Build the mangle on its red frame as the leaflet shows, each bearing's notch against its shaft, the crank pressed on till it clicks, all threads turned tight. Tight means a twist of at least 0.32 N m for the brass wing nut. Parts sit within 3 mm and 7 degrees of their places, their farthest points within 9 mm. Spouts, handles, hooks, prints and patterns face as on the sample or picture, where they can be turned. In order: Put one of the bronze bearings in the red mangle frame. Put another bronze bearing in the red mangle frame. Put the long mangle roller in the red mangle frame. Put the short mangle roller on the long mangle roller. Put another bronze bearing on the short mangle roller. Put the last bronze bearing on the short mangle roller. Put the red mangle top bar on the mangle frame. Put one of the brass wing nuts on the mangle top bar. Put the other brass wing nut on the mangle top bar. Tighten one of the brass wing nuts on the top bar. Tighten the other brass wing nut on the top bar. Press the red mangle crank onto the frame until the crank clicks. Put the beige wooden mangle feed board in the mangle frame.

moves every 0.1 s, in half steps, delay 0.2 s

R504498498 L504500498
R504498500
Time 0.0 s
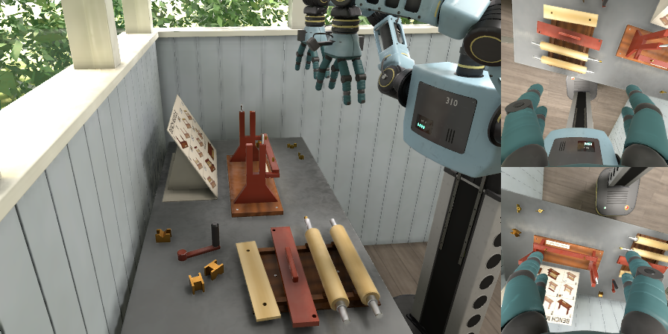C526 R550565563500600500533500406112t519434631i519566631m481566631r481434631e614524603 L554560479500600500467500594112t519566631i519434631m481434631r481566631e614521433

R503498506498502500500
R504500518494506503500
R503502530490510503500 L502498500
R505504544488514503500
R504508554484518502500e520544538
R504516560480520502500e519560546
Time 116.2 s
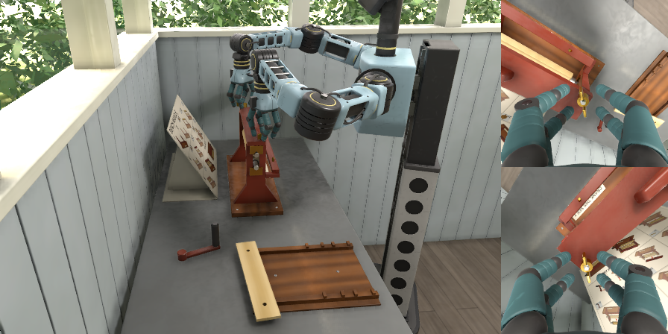C526 R493608617500600500438500422037t518474631i519527631m481528631r481476631e561554653 L511608535500600500558500419038t519525631i519470631m481474631r481526631e541571467

R504498502500436500500
R502498500500398500500 L504498502500476500500
R502498500500376500500 L502498502500436500500
R502498500500370500500 L502498502500398500500
R502498500500368500500 L502498502500376502500e502494498
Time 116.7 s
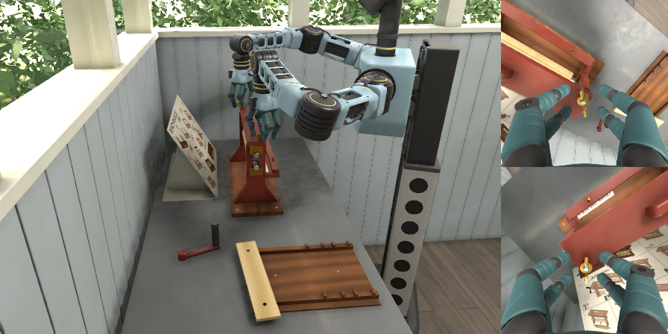C526 R493608617500600500462500407039t518473631i519528631m481527631r481473631e561554653 L511608535500600500560500420038t519527631i519473631m481473631r481527631e541571467

R502500500500368500500 L502498502500368502500
R502500500500368500500 L502498500500366500500
R502498502498368500500 L502498500500366500500
R502498502498366500500 L502498500500366500500
R502498502498366500500 L502498502500366500500
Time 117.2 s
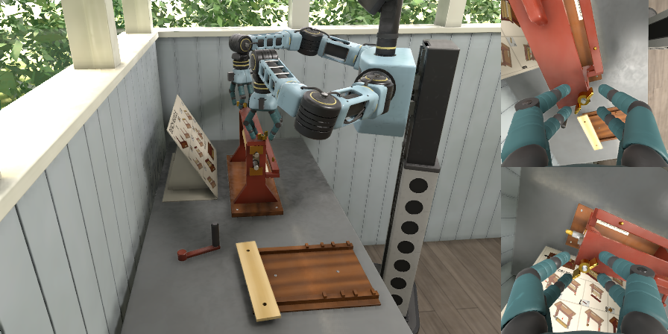C526 R493608617500600500554500416039t518473631i519528631m481527631r481473631e560556653 L511608535500600500600500492038t519527631i519473631m481473631r481527631e541570467

R504498500500366502500 L502498502500366500500
R504498500500368502500 L502498502500366500500e500490502
R504498500500368502500 L504500502500366500500
R502500502500368500500 L502498500500366502500
R502500500500368500500 L502498502500368502500
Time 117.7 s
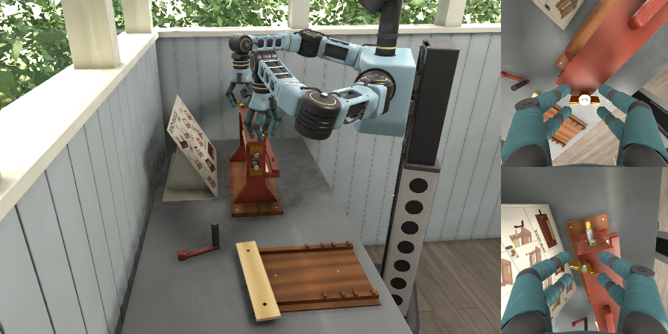C526 R493608616500600500600500497039t518473631i519528631m481527631r481473631e560558653 L511608535500600500563500578038t519527631i519473631m481473631r481527631e541570467

R502500500500366500500t500504500i500496500m500496500r500504500 L502498502500368500500t500495500i500505500m500504500r500496500
R502498500498366500500 L502498502500366500500
R502498502498390500500t500504500i500496500m500496500r500504500 L502498502500388500500t500495500i500505500m500504500r500496500
R502498502498430500500t500504500i500496500m500496500r500504500 L502498502500428500500t500495500i500505500m500504500r500496500
Rt500504500i500496500m500496500r500504500 Lt500495500i500504500m500504500r500496500
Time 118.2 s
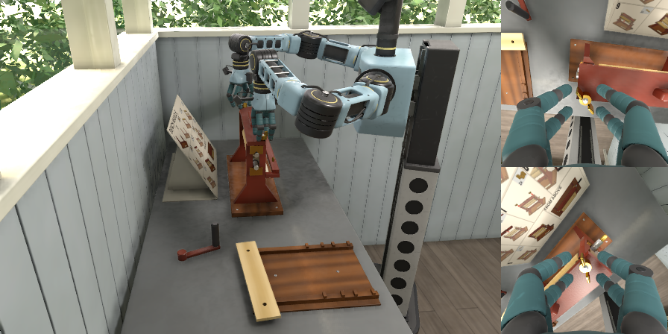C526 R493608616500600500567499574035t518475631i519526631m481525631r481475631e560560653 L511608535500600500481500598033t519524631i519475631m481474631r481525631e541569467

Rt500504500i500496500m500496500r500504500 Lt500495500i500505500m500504500r500496500
Rt500504500i500496500m500496500r500504500 Lt500495500i500504500m500504500r500496500
Rt500504500i500496500m500496500r500504500 Lt500495500i500504500m500504500r500496500
R504500502500522502500t500504500i500496500m500496500r500504500 L502500502500524500500t500495500i500504500m500504500r500496500
R504500502500564502500t500504500i500496500m500496500r500504500 L504500502500564500500t500495500i500504500m500504500r500496500
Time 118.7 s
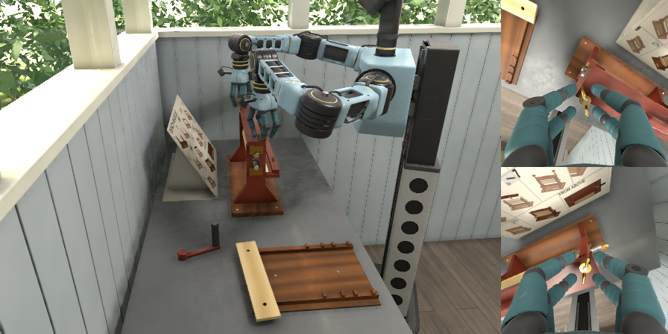C526 R492608616501600500532500595022t518481631i519520631m481519631r481481631e560561653 L511608535500600500443500582017t519516631i519482631m481481631r481519631e541569467

R504498502500602500500t500504500i500496500m500496500r500504500 L504498502500602500500t500495500i500504500m500504500r500496500
R504498502500622500500t500504500i500496500m500496500r500504500e499488494 L504498500500624500500t500495500i500499500m500504500r500501500e496498500
R502498500500630500500t500504500i500496500m500496500r500504500 L502498500500630502500t500495500i500499500m500499500r500501500
R502498500500632500500t500499500i500496500m500501500r500504500 L502498500500632502500t500497498i500507498m500505498r500493498
R504500500500632500500i500496500m500501500r500504500 L502500502500634502500t500489493i500522490m500519491r500477490
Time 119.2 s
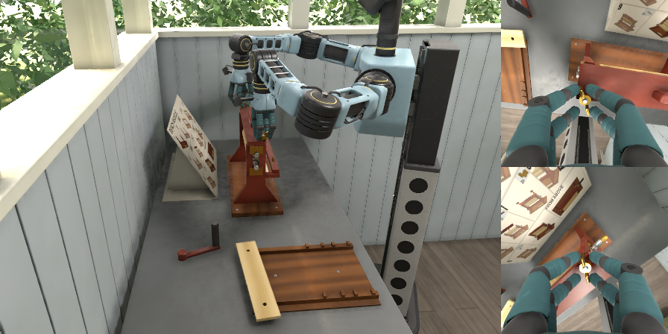C526 R493608616500600500565500576011t518487631i519515631m481514631r481486631e560560653 L511608535500600500477500597007t519509631i519486631m481486631r481515631e541570467

R504500500500632500500i500496500r500504500 L502500502500634500500t500480487i500536478m500533480r500464479
R502500502500632500500i500496500r500504500 L502498500500634500500t500474481i500539469m500535472r500461471
R502498500500632500500i500496500r500504500 L502498500500634500500i500538470m500531475r500465474e498498502
R502498502500634500500i500496500 L502498500500634500500i500537471
R504498500500634498500t500506498i500492496m500489496r500508496 L502496500500634502500
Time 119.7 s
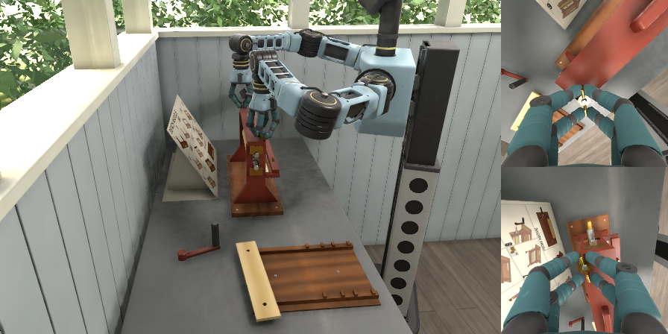C526 R493608616500600500600500491007t518486631i519509631m481516632r481492631e560558653 L511608535500600500567500574000t519505629i519490630m481495627r481509629e541571467

R504500502500634498500t500518491i500477485m500471485r500523485 L502496500500634502500
R504500502500632500500t500527484i500466471m500460472r500534471 L502496500500634502500
R504498502500632500500t500528482i500464468m500460469r500536467 L502496500500632500500
R504496500500632500500t500527483i500465469m500461470r500536468 L504498500500632500500e498500502
R504496500500632500500t500526484m500461471 L504496500500610500500t500487492i500522488m500517489r500481489
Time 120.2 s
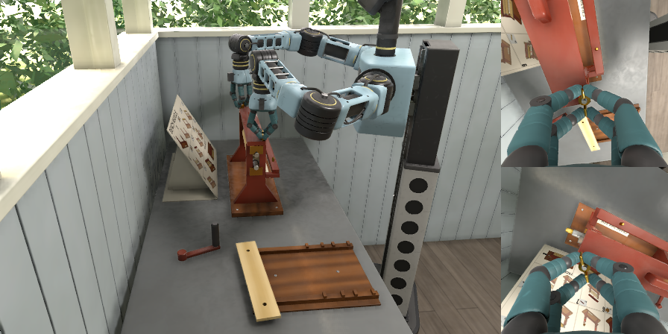C526 R492609616500600500541500409000t518489629i519503629m481512630r481497629e560557652 L511609535500600500597500476000t519504629i519491630m481495627r481509629e541571467

R504496500500632500500 L504496500500572500500t500501500i500501500m500501500r500501500
R504496500500610500500t500514493i500480487m500478488r500521486 Lt500502500i500498500m500498500r500502500
R504496498500570500500t501500500i500501500m500501500r500501500 Lt500504500i500496500m500496500r500504500
R504496498500534500500t500498500i500502500m500502500r500498500 Lt500513501i500490500m500488501r500510500
Rt500497500i500504500m500504500r500496500 Lt500519501i500482500m500480502r500517501
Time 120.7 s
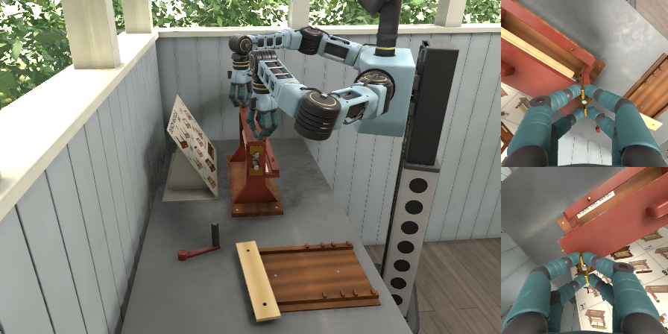C526 R492609617500600500451500413000t518489629i519503629m481512630r481497629e561555652 L511608535500600500560500420002t519506629i519488630m481493628r481511630e541571467

Rt500490500i500516501m500510500r500483500 L502500500t500516501i500486500m500484502r500512501
Rt500484500i500520501m500515500r500476500 Li500493500m500490502r500507501
Rt500485501m500510501r500481501
Rt500495501i500510501r500490501 Lt499501501
R502500504500492500500t500501501
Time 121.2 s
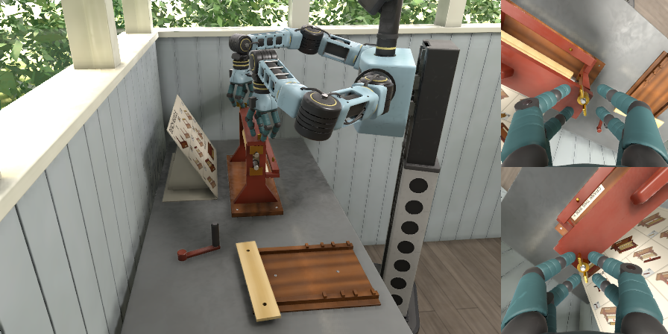C526 R493608616500600500438500421023t518477630i519516630m481522631r481483630e561555652 L511608535500600500559500419037t519526630i519472631m481475630r481526631e541571467

R502500504500458500500
R504500502500418500500i500502500 L502498502500494502500
R504498502500388500500 L502498502500456500500
R504498502500376500500 L504498502500412500500
R502498502500372500500 L504498502500378500500
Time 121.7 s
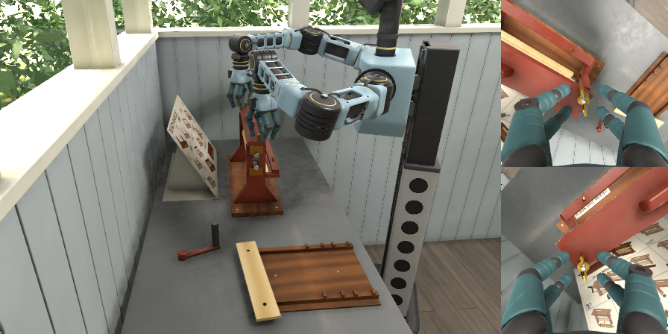C526 R492608616500600500455500411037t518473631i519526631m481527631r481473631e561555652 L511608535500600500560500420038t518527631i519472631m481473631r481526631e541571467

R502500502500372500500 L504498502500364500500e498494504
R504500502500370500500 L502498502500360500500
R504500504500370500500 L502498502500360500500
R504500504498370500500 L502498502500360500500
R502498502498370500500 L504498502500360500500
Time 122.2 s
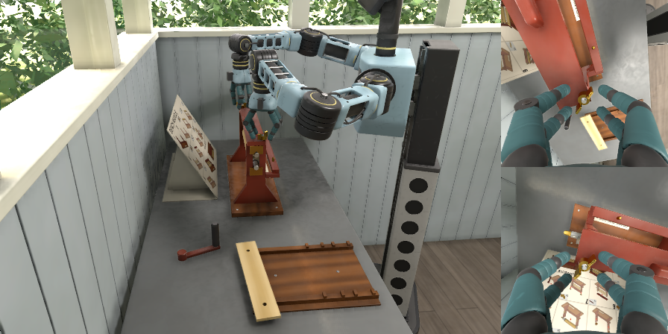C526 R492608616500600500544500410038t518473631i519527631m481527631r481473631e560557652 L511608535500600500599500487038t518527631i519473631m481473631r481526631e541570467

R504498502500370500500 L504498502500360500500
R504498502500370502500 L504498502500360500500e500490502
R504500502500370502500 L502498502500360500500
R504500502500372500500 L502498502500360500500
R502498502500372500500 L502498502500360500500
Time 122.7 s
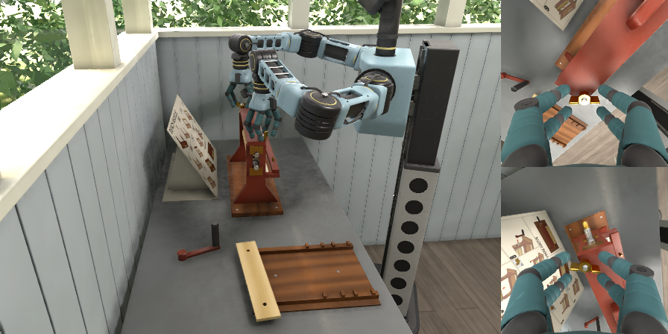C526 R493608617500600500599500483038t518473631i519527631m481527631r481473631e560559653 L511608535500600500563500577038t518527631i519473631m481473631r481526631e541570467

R502498502500372500500t500505500i500495500m500495500r500505500 L504498502500358500500t500495499i500504500m500505500r500495500
R502498502498370500500 L504498502500358500500t500495499
R504500502498376500500t500505500m500495500r500505500e500500500 L504498504500366500500t500495500i500504500
R504500504498410500500t500505500i500495500m500495500r500505500 L502498504498404500500t500496500i500504500m500504500r500495500
R504500504500450502500t500505500m500495500r500505500 L502500502498446500500t500496500i500504500m500504500r500495500
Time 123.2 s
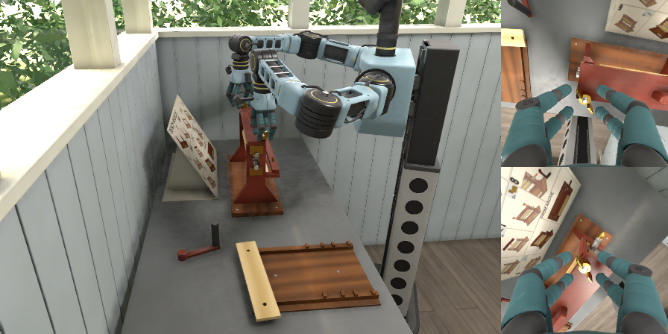C526 R493608617501600500572499570032t518476631i519524631m481524631r481476631e560560653 L511608535500600501466499594032t518523631i519475631m481477631r481523631e541569466

Rt500505500i500496500m500495500r500505500 Lt500496500i500504500m500504500
R502498502t500505500i500496500m500495500r500505500 Lt500496500i500504500m500504500r500495500
Rt500505500i500496500m500495500r500505500 Lt500496500i500504500m500504500r500496500
R504498502500508500500t500505500i500496500m500495500r500505500 L502498502500508500500t500496500i500504500m500504500r500496500
R504498502500542500500t500505500i500496500m500495500r500505500 L502498502500546500500t500496500i500504500m500504500r500495500
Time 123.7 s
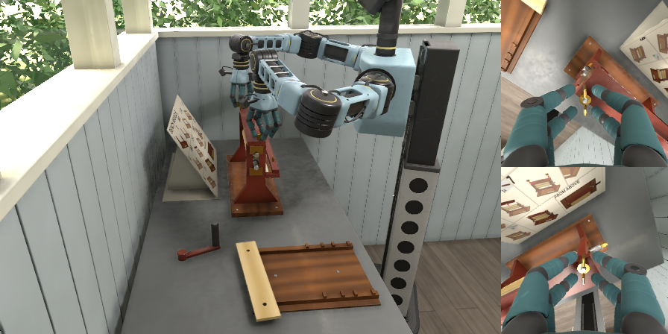C526 R493609617500600500539500592019t518484631i519518631m481517631r481483631e560560654 L511608535500600500430500571020t518517631i519480631m481482631r481517631e541569467

R504498502500582500500t500505500i500496500m500495500r500505500 L502498502500590500500t500496500i500504500m500504500
R502500502500612500500t500501500i500496500m500495500r500505500 L504498502500622500500t500496500m500504500r500495500
R502500502500624500500i500496500m500495500r500505500 L504498502500634500500t500496501i500504501m500504501r500499500e500498500
R504500502500628500500i500496500m500499499r500505500 L504498502500638500500t500496500m500504500r500500499
R504498502500630500500i500496500m500500499r500505500 L504500500500640500500t500495500i500504500m500505500
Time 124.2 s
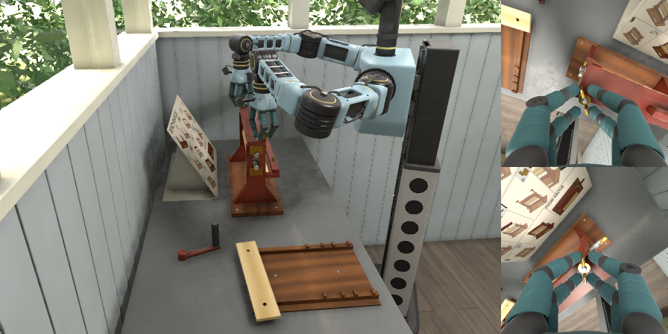C526 R493608617500600500570500572007t518489632i519513631m481510631r481490631e560559654 L511608535500600500464500593009t518511631i519486631m481488631r481513632e541570467

R504500502500630500500t500507497i500493497m500489495r500508496 L502500500500640500500t500496500i500500499m500506500
R502500502500630500500t500519490i500477486m500471483r500524485 L502500502500640500500t500499500i500503499m500501500r500498500
R502500502500630500500t500528483i500465473m500458469r500536471 L502498502500640500500t500490494i500520491m500516491r500480492
R502498502500630500500t500528481i500463469m500457464r500539466 L502498502500642500500t500479486i500536478m500530478r500465479e496500504
R502496502500630500500t500527482 L502498502500642500500t500473480i500543466m500538466r500460468
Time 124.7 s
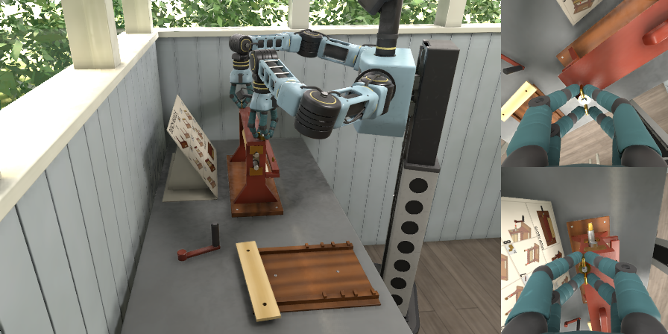C526 R493609617500600500599500487000t518491630i519507630m481509631r481494631e560558654 L511608535500600500560500580003t518506631i519487631m481494631r481514631e541570467

R502496502500630500500 L502498502500640500500i500541467r500462469
R502496502500630500500 L504498504500640500500
R500496502500630500500t500526483 L504496504500640500500t500475482
R500496502500630500500 L504496504500642500500e498500502
R500496502500630500500e499486488 L504496504500634500500t500480487i500533477m500531477r500470479
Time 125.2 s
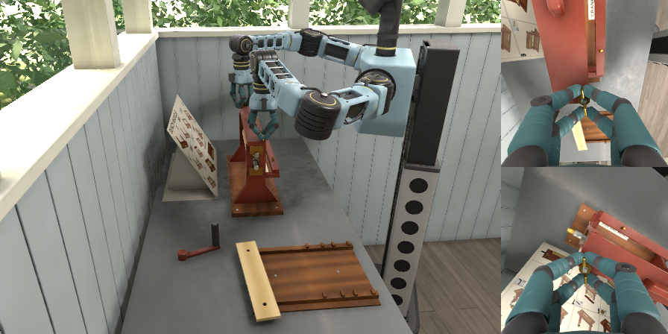C526 R493609617500600500547500412000t518493629i519506629m481508631r481495630e561557654 L511609535500600500600500491000t518504629i519490631m481495630r481509630e541571467

R500496502500630500500 L504496504500596500500t500493496i500513494m500512494r500489495
R500496504500624500500t500520488i500470479m500465476r500531477 L504496504500554500500t500501500i500499500m500499500r500501500
R500496504500590500500t500507497i500489495m500487494r500512494 Lt500503500i500497500m500497500r500503500
R500496504500550500500t500499500i500501500m500501500r500499500 Lt500504500i500495500m500495500r500504500
Rt500497500i500503500m500503500r500497500 Lt500520501i500484500m500481500r500517500
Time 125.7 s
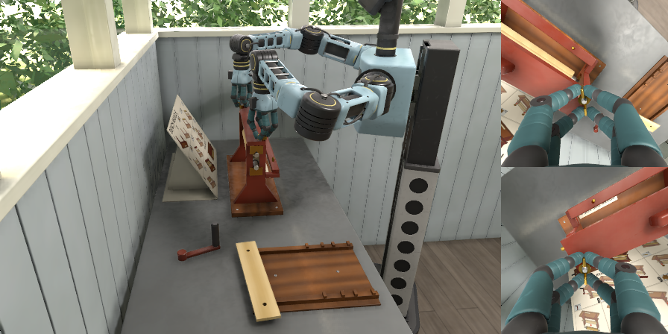C526 R493609616500600500457500410000t518493630i519506629m481508631r481495630e561555653 L511608535499600500562501422000t518505630i519489631m481494630r481510630e541571467

R500498504t500496500i500505500m500505500r500495500 Lt500520501i500482499m500480500r500518500
Rt500482500i500518500m500517499r500479500 L502500502i500490499m500485500r500511500
Rt500484501i500518501m500518499r500481500 Li500497500
Ri500513501m500512500r500486500 Lm500498500
Rm500504500
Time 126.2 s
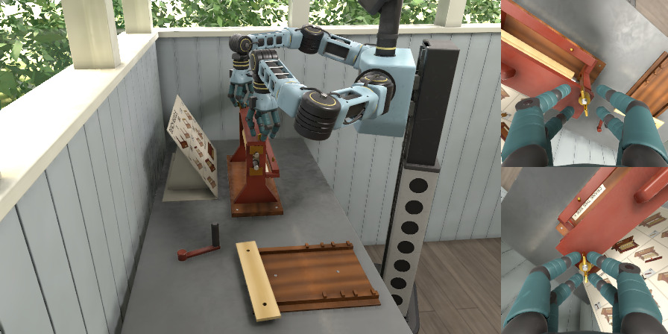C526 R493609617500600500438500421013t518484630i519514630m481516631r481487631e561554652 L511608535500600500560500420037t518525631i519472631m481475631r481527631e541571467

hold
hold
R502498500i500501500
hold
hold
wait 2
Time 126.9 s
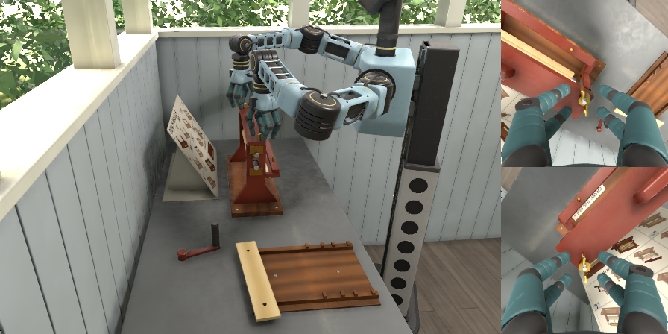C526 R493609617500600500439500421037t518473631i519527631m481527631r481473631e561554652 L511608535500600500560500420038t518527631i519472631m481473631r481527631e541571467

L504498502500458500500
R502500502500494500500 L504498502500414500500
R502500502500456500500 L504498502500382500500
R502500502500412500500 L502498500500372500500
R504498502500380502500 L502498500500368500500e502494498
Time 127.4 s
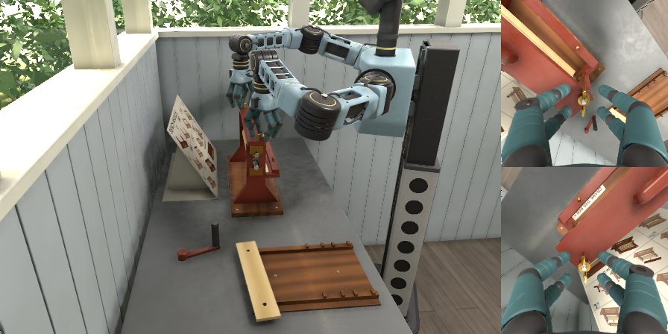C526 R493609617500600500441500420037t518473631i519527631m481527631r481473631e561554652 L511608535500600500580500440038t518527631i519472631m481473631r481527631e541571467

R504498502500368502500 L502498500500366500500
R504498502500364500500 L504498502500366500500
R504498502500362500500 L504500502500368500500
R502500500500362500500 L502500502500368500500
R502498502500362500500 L502500502500368500500
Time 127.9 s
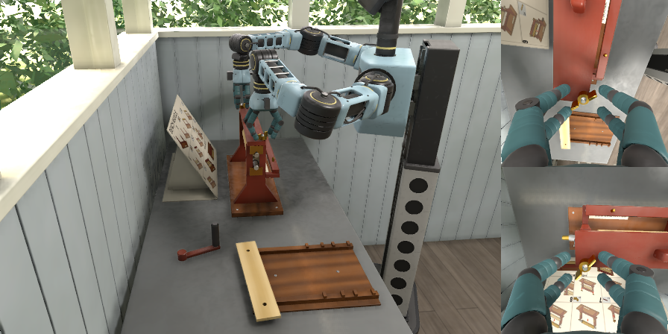C526 R493608617500600500523500403037t518473631i519527631m481527631r481473631e561556653 L511608535500600500595500531038t518527631i519472631m481473631r481527631e541570467

R504500502500362500500 L502498502500366502500e502494498
R504498502500362500500 L504498502500366502500
R504498502498362500500 L504498500500368500500
R502498502498362500500 L504498502500368500500
R502500502498362502500 L502498502500368500500
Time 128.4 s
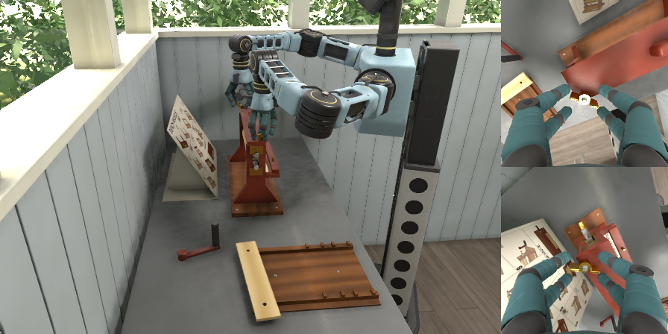C526 R493608617501600500594500467037t518473631i519527631m481527631r481473631e560558653 L511608535500600500528500596038t518527631i519472631m481473631r481527631e541570467

R502500502500362502500t500505500i500495500m500495500r500505500 L502498502500366500500t500496500i500505499m500504500r500496500
R504498502500362502500 L502498502500366500500i500505499
R504498502500368500500t500505500i500495500m500495500 L502498500500374500500t500496500i500505500m500504500r500496500e500492502
R504498502500404500500t500505500i500495500m500495500r500505500 L502498500500410500500t500496500i500504500m500504500r500496500
R502500500500446500500t500505500i500495500m500495500r500505500 L502498502500450500500t500496500i500504500m500504500r500496500
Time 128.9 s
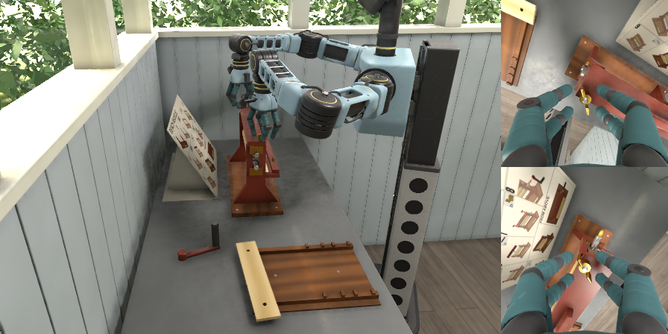C526 R493608617500600500579500562030t518477631i519523631m481524631r481477631e560560653 L511608535500600500437500578031t518524631i519476631m481476631r481524631e541570467

Rt500505500i500495500m500495500 Lt500496500i500504500m500504500r500496500
Rt500505500i500495500m500495500r500505500 L504500502498494500500t500496500i500504500m500504500r500496500
R504498502t500505500i500495500m500495500r500504500 Lt500496500i500504500m500504500r500496500
R504498502500508500500t500505500i500495500m500495500r500505500 L504498502500506500500t500496500i500504500m500504500r500496500
R504498502500546502500t500505500i500495500m500495500r500505500 L502498502500544500500t500496500i500504500m500504500r500496500
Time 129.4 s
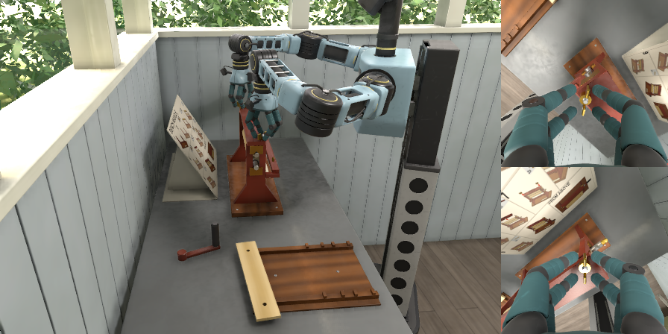C526 R492609617500600500554499584015t518485631i519516631m481517631r481483631e560560653 L511608535500600500416500555020t518518631i519482631m481482631r481519631e541569467

R504498502500588502500t500505500i500495500m500495500r500504500 L502498502500584500500t500496500i500504500m500504500r500496500
R504500502500620500500t500505500i500495500m500495500r500505500 L502500500500616500500t500496500i500504500m500504500r500496500
R502500502500634500500t501500500i500495500m500501500r500505500e502492496 L502500502500628500500t500496500i500504500m500504500r500496500
R502500502500638500500t500499500i500495500m500501500 L502498502500632500500t500496500i500504500m500504500r500501500
R502498502500638500500i500501500r500505500 L504498502500634500500t500496500i500504500m500504500
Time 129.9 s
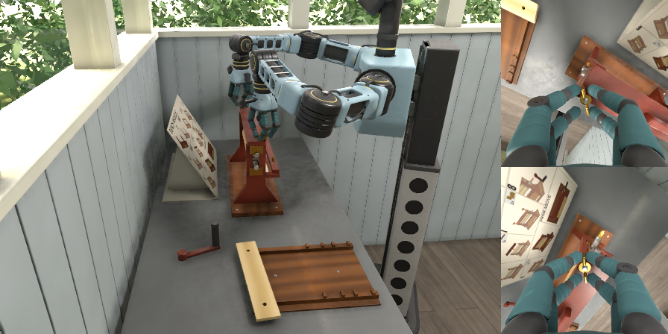C526 R493608617500600500588500548002t518491632i519509631m481511631r481490631e560560653 L511608535500600500451500587008t518511631i519487631m481487631r481514631e541569467

R504500502500638500500t500503499i500499500m500497499r500501500 L504498500500634500500t500496500i500499500m500504500r500501500
R504500502500638500500t500515493i500483491m500479490r500517491 L502500502500634500500t500496500m500504500
R504500502500640500500t500525486i500467477m500464477r500530478 L502500502500632500500m500504500
R502498502500640500500t500530480i500459465m500458467r500538466 L502500502500632500500t500496498i500510496m500506497r500492497e500496500
R502498502500640500500t500528481 L504498502500634500500t500485491i500528485m500522486r500474487
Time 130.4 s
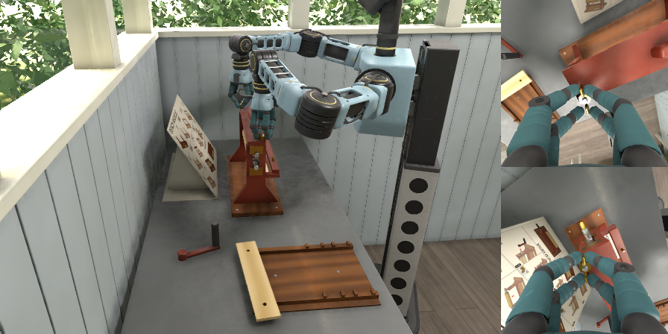C526 R493609617500600500588500452000t519492631i519507631m481510631r481495630e560558653 L511608535500600500544500590003t518506631i519486632m481493631r481516631e541570467

R502496500500638500500m500460468r500537467 L504498502500634500500t500476483i500540472m500534473r500462474
R502496500500638500500 L504498502500634500500t500474481i500542467m500536468r500461471
R502496502500638500500 L504496502500634500500r500463472
R502496502500640500500e501486492 L504496502500634500500m500536468
R502496502500632502500t500522487i500467476m500468478r500530477 L504496504500634498500
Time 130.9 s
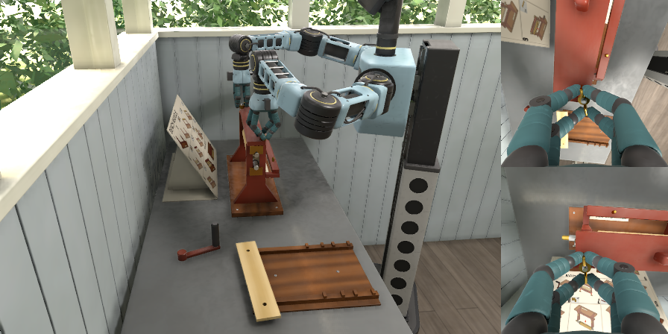C526 R493609617501600500506500400000t519492630i519506630m481509630r481495630e561557653 L511609535500600500599500515000t518503629i519489631m481496629r481510629e541570467

R502496502500596502500t500508496i500488494m500488494r500512494 L504496504500634498500
R502496502500554500500t500499500i500501500m500501500r500499500 L504496504500626498500t500481487i500534478m500530478r500471481
Rt500497500i500503500m500503500r500497500 L506496503500592500500t500493496i500513494m500511494r500489495
R502498502t500496500i500505500m500505500r500496500 L506496503500552500500t500501500i500499500m500499500r500501500
Rt500484500i500520500m500517500r500481500 Lt500503500i500497500m500497500r500503500
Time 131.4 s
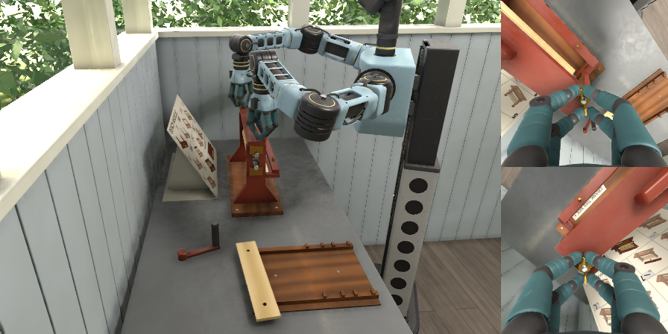C526 R493609617500600500438500421001t519490631i519507631m481511631r481493630e561554653 L511609535500600500570500429000t518503629i519489631m481496629r481510630e541571467

Rt500480499r500480500 Lt500504500i500495500m500495500r500504500
R504498502t500488500i500514500m500511500r500485500 L506498501t500521501i500484500m500480501r500518501
Rt500497500 Li500481499m500479501r500517501
Lt500515501i500489500m500485501r500510501
Li500498500
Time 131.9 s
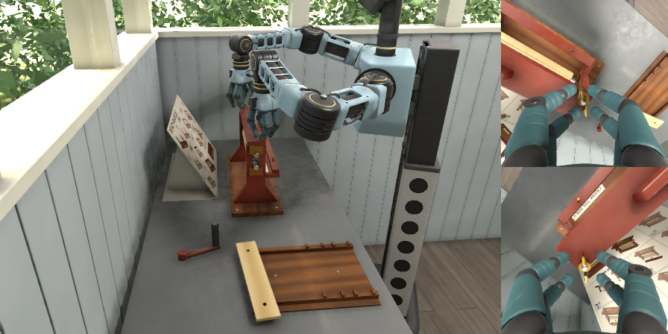C526 R493609617500600500438500422038t519471630i519526631m481526631r481474631e561554652 L511608535500600500559500419023t518517630i519478631m481484631r481521631e541571467

hold
L502498502500492500500t500501500
L502498502500456500500e500490502
R502498502500492500500 L502498502500416500500i500501500
R502498502500456500500 L502498502500384500500
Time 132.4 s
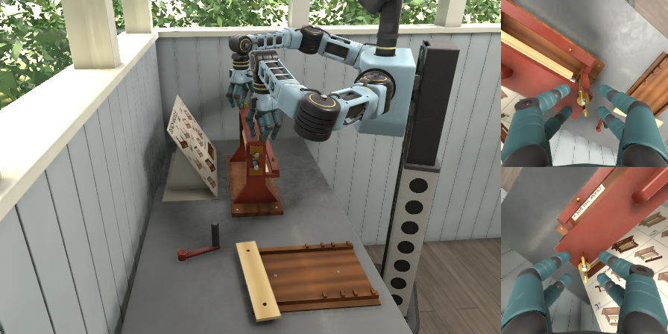C526 R493609617500600500438500422038t519473631i519527631m481527631r481473631e561554652 L511609535500600500561500421038t518527631i519472631m481474631r481527631e541571467

R504498502500412502500 L502498502500370500500
R504500502500380502500 L502498502500366502500
R504500502500366500500 L502500502500366502500
R504500502500362500500 L504500500500366500500
R504500500500360500500 L504498500500366500500
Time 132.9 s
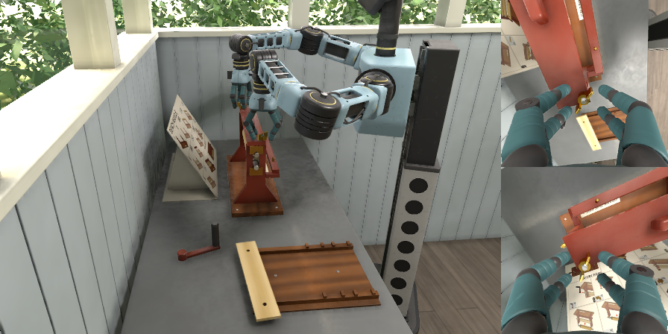C526 R493609617500600500482500402038t519473631i519527631m481527631r481473631e561555653 L511608535500600500600500493038t518527631i519473631m481473631r481527631e541570467

R502498502500360500500 L502498500500366500500
R502498502500362500500 L502498502500366500500e498490504
R504498502500362500500 L502498502500366500500
R504498502500362500500 L502498502498366500500
R504498502500360500500 L502498502498366500500
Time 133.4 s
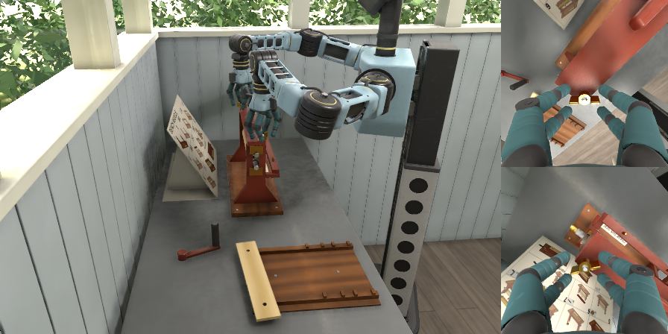C526 R493608617500600500574500433038t519473631i519527631m481527631r481473631e560557653 L511609535500600500562500579038t518527631i519473631m481473631r481527631e541570467

R502498502500360500500 L502498502498366502500
R502500502500360500500 L502500502500366502500
R504500502498360500500t500504500i500495500m500495500r500504500 L504500502500366502500t500495500i500505500m500505500r500495500
R504498502498362500500 L504498502500364500500
R504498502498368502500t500504500 L504498502500372500500t500495500i500505500m500505500r500495500
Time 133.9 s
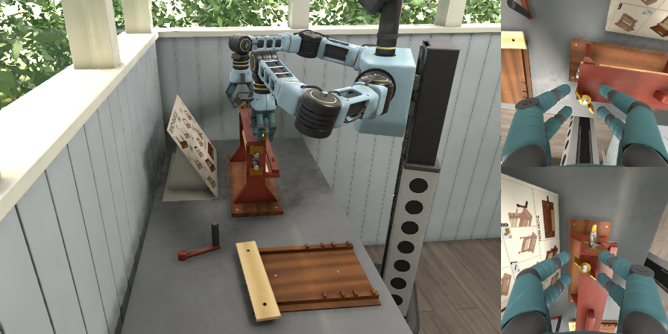C526 R493608617501600501596499527038t519473631i519527631m481527631r481473631e560559653 L511609535500600500469500595038t518527631i519473631m481474631r481527631e541570467

R502498502500404502500t500504500i500495500m500495500r500504500 L502498502500408500500t500495500i500505500m500505500r500495500e500494500
R502500502500446502500t500504500i500495500 L502498502500448500500t500495500i500505500m500505500r500495500
Rt500504500m500496500r500504500 Lt500495500i500505500m500505500r500495500
Rt500504500i500495500m500496500r500504500 Lt500495500i500505500m500505500r500495500
R504498502t500504500i500496500m500496500 Lt500495500i500505500m500505500r500495500
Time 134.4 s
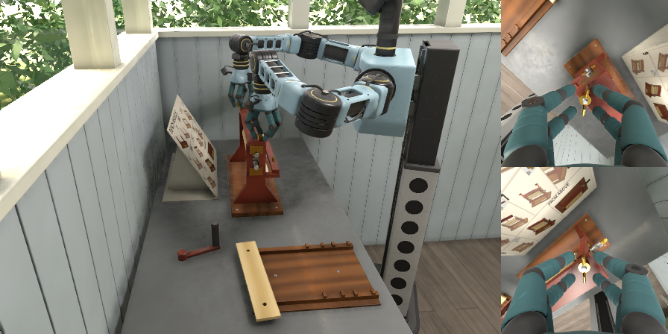C526 R493608617500600500554500584023t519480631i519520631m481520631r481478630e560560654 L511608535500600500415500553021t518518631i519481631m481481631r481519631e541569467

Rt500504500i500495500m500496500r500504500 Lt500495500i500505500m500505500r500495500
Rt500504500i500495500m500496500 Lt500498500i500505500m500505500r500495500
Rt500504500i500496500m500496500r500503500 Lt500501500i500505500m500505500r500495500
Rt500504500i500495500m500496500r500504500 Li500505500m500502500r500495500
Rt500504500i500495500m500496500 Li500505500m500499500r500495500
